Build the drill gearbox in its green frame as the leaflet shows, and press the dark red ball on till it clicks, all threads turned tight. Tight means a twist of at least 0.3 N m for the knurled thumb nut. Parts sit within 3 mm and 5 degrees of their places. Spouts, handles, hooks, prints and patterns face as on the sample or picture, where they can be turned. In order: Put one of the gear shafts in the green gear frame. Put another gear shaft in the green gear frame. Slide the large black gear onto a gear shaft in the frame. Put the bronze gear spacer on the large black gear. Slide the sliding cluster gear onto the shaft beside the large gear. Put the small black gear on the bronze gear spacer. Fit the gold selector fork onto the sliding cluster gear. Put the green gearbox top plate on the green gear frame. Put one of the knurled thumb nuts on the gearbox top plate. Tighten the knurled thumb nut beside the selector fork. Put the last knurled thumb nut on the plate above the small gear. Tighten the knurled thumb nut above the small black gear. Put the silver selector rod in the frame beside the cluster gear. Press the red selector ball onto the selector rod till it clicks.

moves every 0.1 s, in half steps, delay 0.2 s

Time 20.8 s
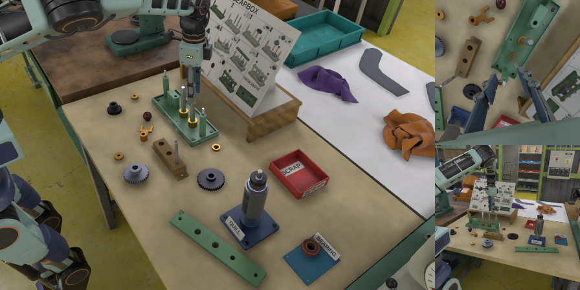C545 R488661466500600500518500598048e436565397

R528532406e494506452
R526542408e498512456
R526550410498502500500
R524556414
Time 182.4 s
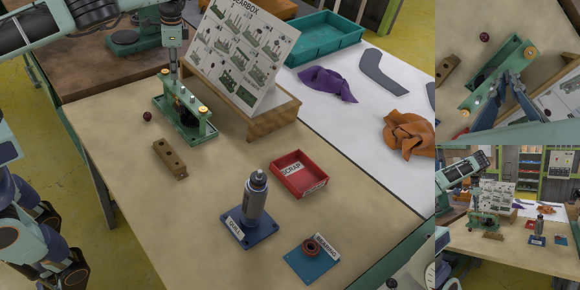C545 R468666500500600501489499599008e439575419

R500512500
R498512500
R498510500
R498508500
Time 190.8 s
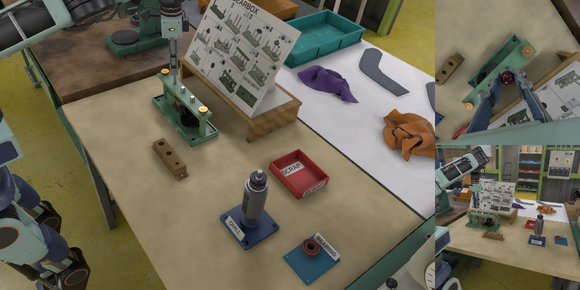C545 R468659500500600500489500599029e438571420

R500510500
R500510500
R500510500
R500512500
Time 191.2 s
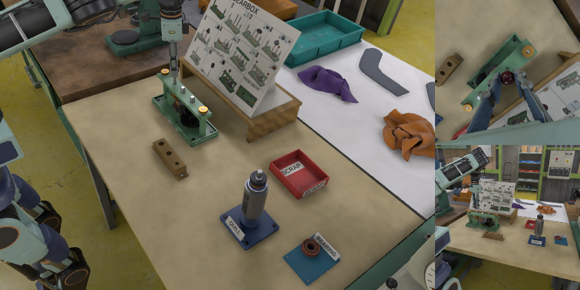C545 R468661500500600500489500599029e438572420

R500516500
R500516500
hold
R500502500
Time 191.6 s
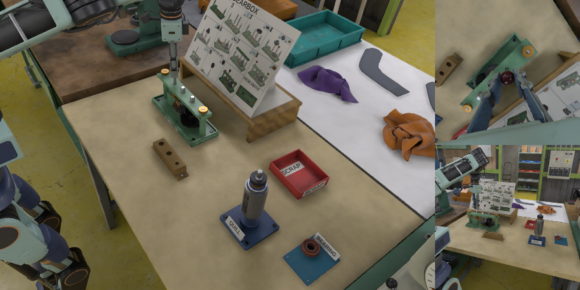C545 R468661501500600500489500599029e438572420

hold
hold
hold
hold
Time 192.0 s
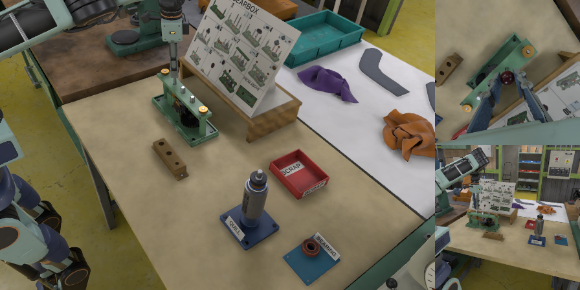C545 R468661501500600500489500599029e438572420

hold
R500504500
hold
R500506500
R500504500
R500500498
R500496500
R500494500
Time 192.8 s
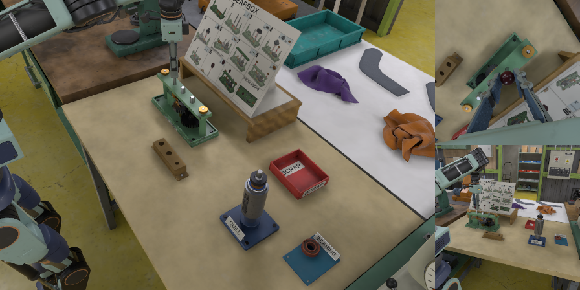C545 R468661500500600500489500599029e438572420

hold
hold
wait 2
R500502500
R500504500
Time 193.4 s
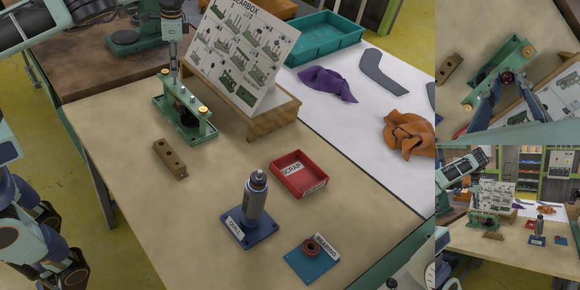C545 R468661500500600500489500599029e438571420

R500506500
R500504500
hold
hold
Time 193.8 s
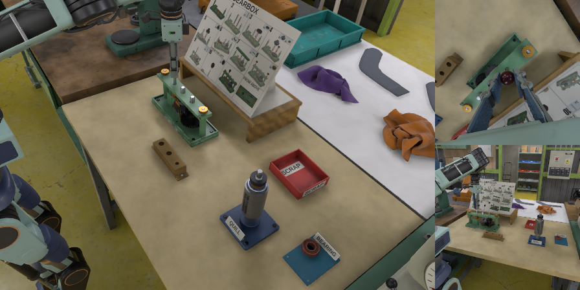C545 R468661500500600500489500599029e438572420

R500504500500500500540
R500504500500500500540
R500504500500500500540
R500500500500500500534
hold
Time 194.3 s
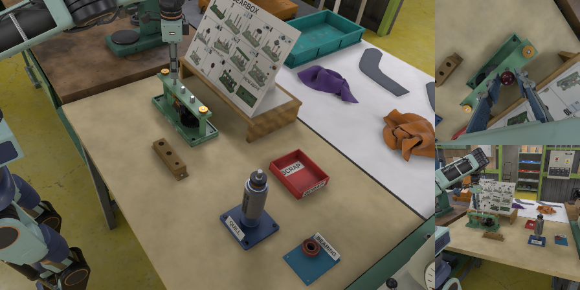C545 R468662501500600500489500599047e438572420

hold
hold
hold
R500492500
R500476500
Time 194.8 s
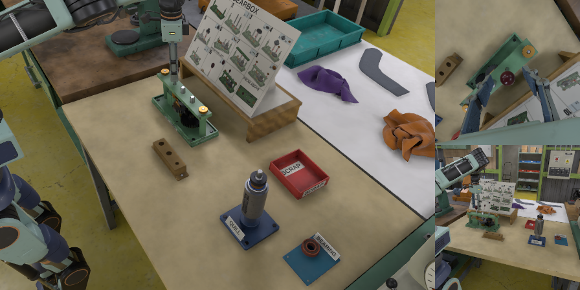C545 R468662500500600500489500599069e438572420

R498456498
R498438498
R492430494
R484426490
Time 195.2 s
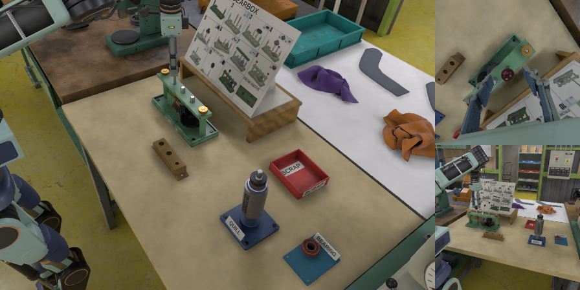C545 R468653500500600500489500599069e436568419

R476430482
R470442480
R472460480
R478472484
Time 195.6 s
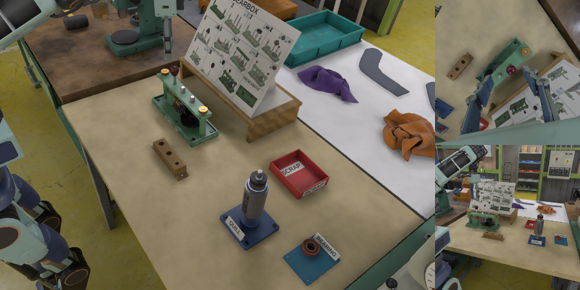C545 R463639497501600500489500599069e432559414

R486484490
R494494496
hold
hold
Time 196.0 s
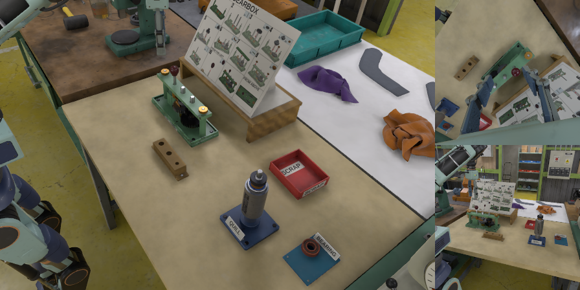C545 R460635494500600500489500599069e430556411

hold
hold
hold
hold
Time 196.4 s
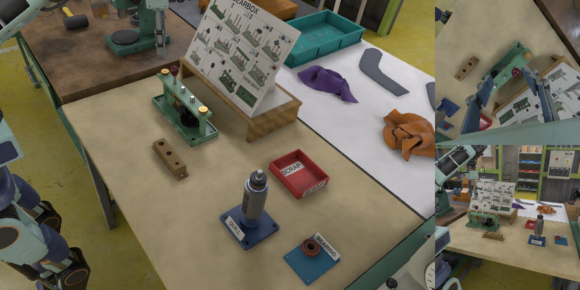C545 R460635494500600500489500599069e430556412

hold
hold
hold
hold
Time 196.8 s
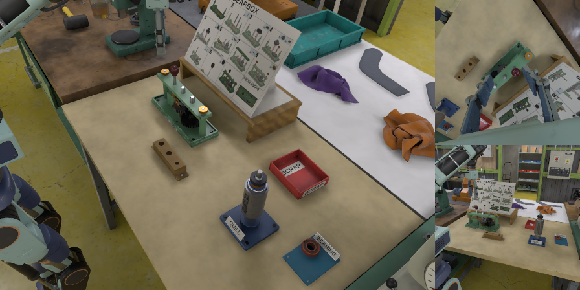C545 R460635494500600500489500599069e430556412

done
